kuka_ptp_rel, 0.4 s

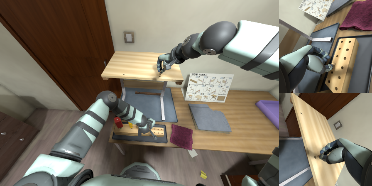R joints 142 27 63 96 48 -15 -43, 549 -65 543, 14 4 -99, 84 52 14, 0, tips 13 33 104, 20 46 105, 5 46 105, -8 34 54. L joints 89 -4 43 94 27 38 -28, 438 -58 88, 0 0 -100, -88 48 0, 18, tips 12 -24 105, 20 -55 105, 5 -54 105, -8 -34 56. Torso joints 831. Base. Head 6 48. Camera 134 7 823, 67 7 -74, 10 -100 0

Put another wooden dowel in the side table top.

R: PTP_REL {A1 0.11, A2 -0.04, A3 0.03, A4 -0.15, A5 0.08, A6 -0.19, A7 -0.04}
R: GRIP(0.1)
R: SET_thumb({thumb_x 0.1, thumb_y -1.2, thumb_z 0.0})
R: SET_index({index_x -0.4, index_y -0.6, index_z -0.5})
R: SET_ring({ring_x 0.0, ring_y 0.0, ring_z -1.0})
L: PTP_REL {A1 -2.90, A2 -0.28, A3 -1.03, A4 -2.73, A5 -2.19, A6 0.40, A7 -2.30}
L: GRIP(18.1)
SET_torso({t1 -1.3})
